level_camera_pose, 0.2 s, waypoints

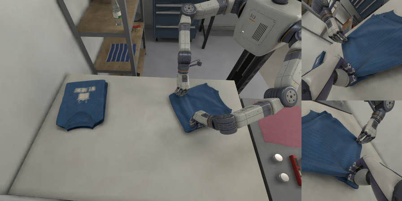R 175 787 561, -18 98 -3, 17 0 -99, 0, tips 16 42 125, 22 57 127, 2 52 127, -12 48 122, -28 49 109. L 244 787 344, -16 99 -7, 44 0 -90, 0, tips 14 -37 125, 22 -51 126, 2 -51 127, -12 -47 122, -28 -49 109. Base. Camera 1641, -2 84 54, 100 2 0
R544697390482598497517500401000t500500500i500500500m500500500r500500500l500500500 L561697336484599493544500410000t500500500i500500500m500500500r500500500l500500500 B500500500

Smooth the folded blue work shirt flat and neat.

R544701390483598497516500401000t504541476i497476488m503485492 L561701336484598493543500410000t506456476i497525487m504516491r500499500 B499500500
